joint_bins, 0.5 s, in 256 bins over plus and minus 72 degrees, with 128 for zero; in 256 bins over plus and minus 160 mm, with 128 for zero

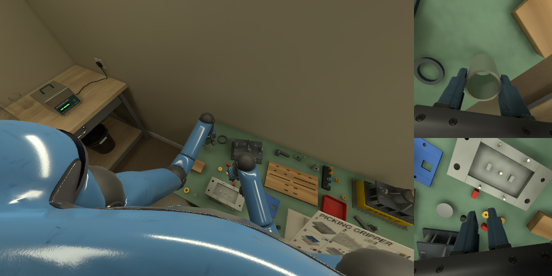R joints -30 -6 120 0 -112 4, 350 -59 162, 3 1 -100, -43 90 0, 18. L joints -9 19 79 0 -97 38, 546 143 103, 0 0 -100, -49 87 0, 50. Torso joints 840. Base. Camera 98 19 902, 51 14 -85, 27 -96 0

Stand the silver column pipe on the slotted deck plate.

128 128 128 128 128 128 49 119 140 135 128 114 134 108 128 128 128 128
